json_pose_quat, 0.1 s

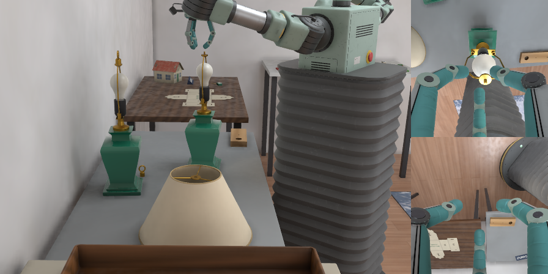R 290 -429 1172, 0 0 -100, -9 100 0, 56, tips 0 -36 146, 31 18 146, -31 18 146. L 413 302 1183, 0 1 -100, 88 -48 -1, 36, tips 0 26 146, 22 -13 146, -22 -13 146. Base. Camera -739 1732 1421, 59 -75 -30, -79 -62 1
{"right": {"position": [0.290, -0.429, 1.172], "rotation": [0.001, 0.043, -0.999, 0.001], "gripper": 0.056, "thumb": [0.000, -0.036, 0.146], "index": [0.031, 0.018, 0.146], "middle": [-0.031, 0.018, 0.146]}, "left": {"position": [0.413, 0.302, 1.183], "rotation": [0.005, -0.861, -0.509, -0.002], "gripper": 0.036, "thumb": [0.000, 0.026, 0.146], "index": [0.022, -0.013, 0.146], "middle": [-0.022, -0.013, 0.146]}, "base": [0.000, 0.000, 0.000]}

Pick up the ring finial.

{"left": {"position": [0.434, 0.342, 1.156], "rotation": [0.006, -0.864, -0.504, -0.003], "gripper": 0.035, "thumb": [0.000, 0.025, 0.146]}}
